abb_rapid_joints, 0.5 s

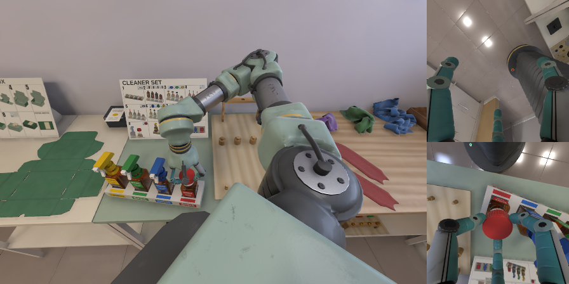R joints 91 59 -105 139 -129 96 -148, 332 -248 156, 0 0 -100, 94 34 0, 49, tips 0 -33 146, 27 16 146, -29 17 146. L joints 140 85 -114 124 -126 141 -74, 304 430 349, 0 0 -100, 50 -87 0, 142, tips 0 82 147, 71 -41 147, -71 -41 147. Torso joints 422. Base. Head -52 47. Camera 73 -62 656, 41 -53 -74, -79 -61 0
T_ROB_R: MoveAbsJ [91.3,58.8,-104.7,138.7,-129.2,96.2,-148.1], vmax, fine, tool0;
T_ROB_R: g_MoveTo 48.7;
T_ROB_R: Set_thumb [0.0,-32.6,146.0];
T_ROB_R: Set_index [27.0,15.6,145.9];
T_ROB_R: Set_middle [-28.8,16.6,145.9];
T_ROB_L: MoveAbsJ [140.5,85.0,-113.9,123.7,-125.8,141.0,-73.5], vmax, fine, tool0;
T_ROB_L: g_MoveTo 142.1;
T_ROB_L: Set_thumb [0.0,82.0,146.6];
T_ROB_L: Set_index [71.1,-41.0,146.5];
T_ROB_L: Set_middle [-71.1,-41.0,146.5];
Set_torso [422.0];
Set_base [0.0,0.0,0.0];
Set_head [-52.1,47.3];

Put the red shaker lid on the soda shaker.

T_ROB_R: MoveAbsJ [90.2,59.0,-105.3,138.5,-130.4,95.4,-147.9], vmax, fine, tool0;
T_ROB_R: g_MoveTo 33.8;
T_ROB_R: Set_thumb [0.0,-25.9,144.3];
T_ROB_R: Set_index [19.0,11.1,143.4];
T_ROB_R: Set_middle [-20.1,11.3,143.2];
Set_head [-51.9,47.3];
